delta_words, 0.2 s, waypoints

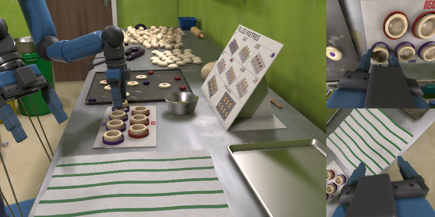R -253 285 635, 48 82 -30, -53 0 -85, 94. L -157 414 1125, 5 100 -1, -17 0 -98, 50. Base. Camera 456, -1 37 93, 100 1 0

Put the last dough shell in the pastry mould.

R right 0 L down 7 tipaway 0 close 1 B500500500
